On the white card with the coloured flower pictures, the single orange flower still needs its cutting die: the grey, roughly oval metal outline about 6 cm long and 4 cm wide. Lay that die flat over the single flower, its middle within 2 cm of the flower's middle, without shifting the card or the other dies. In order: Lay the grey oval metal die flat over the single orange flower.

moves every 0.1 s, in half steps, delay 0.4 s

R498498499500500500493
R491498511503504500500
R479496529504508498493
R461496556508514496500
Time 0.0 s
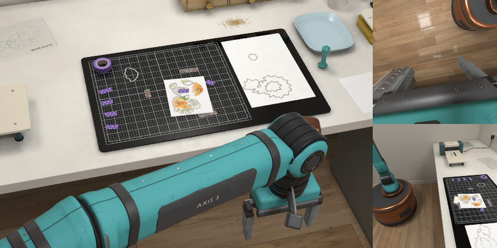C546 R546746413500600500403500475110

R445496582512520495493
R435500600516526493500
R429500607519528493493
R428502612519530493500
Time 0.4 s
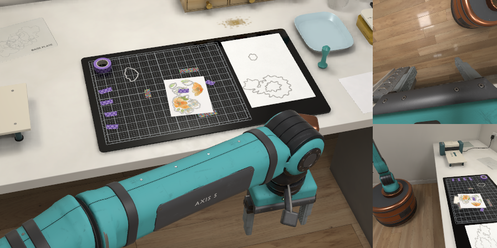C546 R545746416501600501402501478096

R427502613521530494493
R427504613519530495500
R427504613519528495492
R427504613519528493500
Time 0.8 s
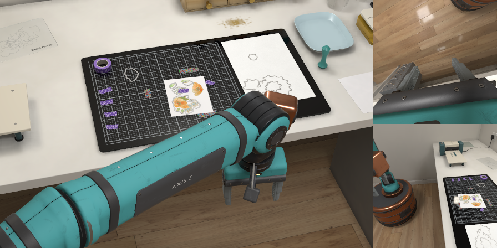C546 R534746433506599509400506493082

R427506613519528493493
R425508612519530493500
R427508613519530495493
R427510613521530494500
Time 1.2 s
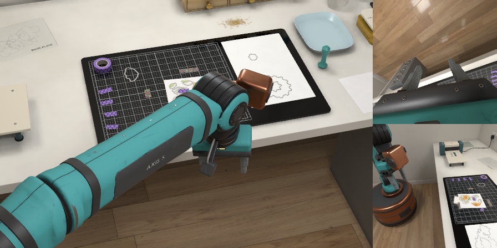C546 R520748455512597519401510514067

R427510613521528494493
R426510610519528493500
R428512612518528494493
R428514612518528494500
